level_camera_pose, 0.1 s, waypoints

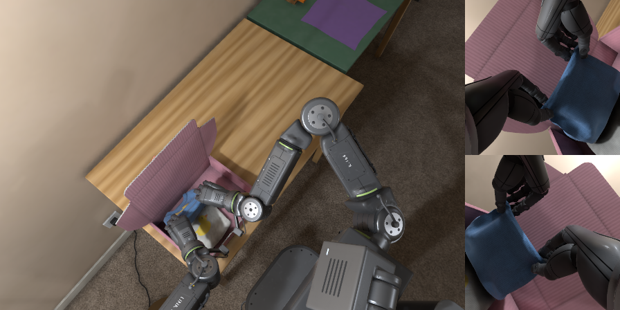R -136 978 288, -46 81 36, -84 -53 13, 4, tips 13 29 105, 17 46 106, 3 44 106, -10 38 103, -23 40 92. L -200 977 206, -45 81 36, 31 52 -79, 3, tips 13 -29 105, 17 -45 106, 3 -44 106, -11 -38 103, -24 -40 92. Base. Camera 1116, -4 92 40, 100 4 0
R466744322454581536416447513004t500500500i500500500m500500500r500500500l500500500 L450744302455581536531552421003t500500500i500500500m500500500r500500500l500500500 B500500500

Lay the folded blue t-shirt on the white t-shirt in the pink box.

R467745321456583535415449514000t501514495i499490496m501494497r500501500l500501500 L451745301456583535532551420001t501485495i499511496m500505499r500500499 B500501500
